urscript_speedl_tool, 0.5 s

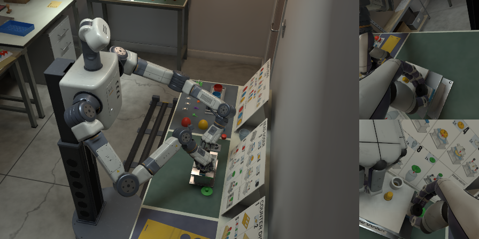R 131 1306 1192, -1 100 0, 97 1 -25, 23, tips 15 27 124, 23 66 125, 6 65 125, -10 40 59, -22 40 53. L 159 1305 1326, 0 100 0, 73 0 68, 23, tips 16 -28 124, 24 -65 125, 6 -67 125, -9 -40 58, -21 -40 53. Base. Camera 1405, 1 64 77, 100 -2 0

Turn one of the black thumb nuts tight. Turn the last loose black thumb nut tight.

speedl(in_tool([0.000, -0.001, 0.002, 0.00, 0.00, -1.98]), a=5) # right
rq_move(171) # right
set_thumb([0.000, -0.008, 0.000]) # right
set_index([0.000, 0.007, 0.001]) # right
set_middle([0.000, 0.008, 0.000]) # right
set_ring([0.000, 0.000, 0.005]) # right
set_little([-0.001, 0.000, 0.006]) # right
speedl(in_tool([-0.001, 0.000, 0.000, 0.00, 0.01, -1.97]), a=5) # left
rq_move(174) # left
set_thumb([0.000, 0.007, 0.000]) # left
set_index([0.000, -0.006, 0.000]) # left
set_middle([0.000, -0.003, 0.000]) # left
set_ring([0.000, 0.001, 0.006]) # left
set_little([0.002, 0.000, 0.006]) # left
set_base([0.000, 0.000, 0.000])
